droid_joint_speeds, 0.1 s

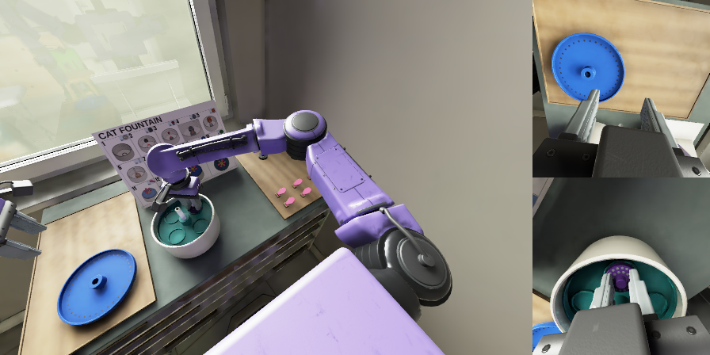R joints 100 16 77 85 -51 -97 133, 508 -3 99, 0 0 -100, -60 -80 0, 23. L joints 148 32 15 89 -16 -80 124, 540 340 196, 0 0 -100, 100 -3 0, 58. Torso joints 730. Base. Head -32 50. Camera 115 -41 612, 54 -35 -77, -54 -84 0

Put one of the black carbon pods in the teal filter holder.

[0.09, 0.01, 0.02, 0.01, 0.11, -0.07, 0.02, 0.75, 0.00, 0.00, 0.00, 0.00, 0.00, 0.00, 0.00, 0.38, 0.000, 0.000, 0.000, 0.00, 0.00, 0.00]
